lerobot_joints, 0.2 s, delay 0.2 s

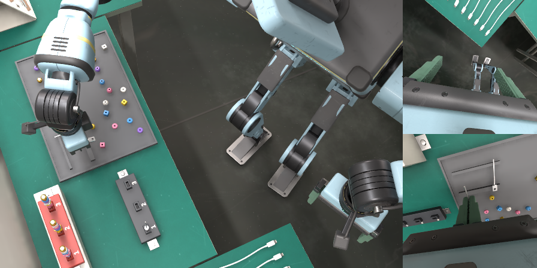R joints 132 37 -109 72 -74 83 -123, 609 -284 875, -7 3 -100, -43 -90 0, 1. L joints 7 132 40 114 128 -82 45, 426 284 1056, 0 0 -100, 0 -100 0, 110. Torso joints 351. Base. Camera 833 216 2099, -32 -22 -92, -64 76 4
{"right_j1.pos": 131.8, "right_j2.pos": 37.2, "right_j3.pos": -109.3, "right_j4.pos": 72.4, "right_j5.pos": -73.9, "right_j6.pos": 83.4, "right_j7.pos": -122.5, "right_grip.pos": 1, "left_j1.pos": 6.7, "left_j2.pos": 132.4, "left_j3.pos": 40.1, "left_j4.pos": 114.4, "left_j5.pos": 128.0, "left_j6.pos": -81.5, "left_j7.pos": 45.1, "left_grip.pos": 100, "t1.pos": 351.4, "forward.pos": 0.0, "left.pos": 0.0, "turn_left.pos": 0.0}

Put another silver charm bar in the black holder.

{"right_j1.pos": 136.2, "right_j2.pos": 36.5, "right_j3.pos": -112.4, "right_j4.pos": 89.0, "right_j5.pos": -90.0, "right_j6.pos": 74.0, "right_j7.pos": -103.3, "right_grip.pos": 0, "left_j1.pos": 6.7, "left_j2.pos": 132.5, "left_j3.pos": 40.1, "left_j4.pos": 114.4, "left_j5.pos": 128.0, "left_j6.pos": -81.5, "left_j7.pos": 45.2, "left_grip.pos": 100, "t1.pos": 351.3, "forward.pos": 0.0, "left.pos": -0.1, "turn_left.pos": 0.0}
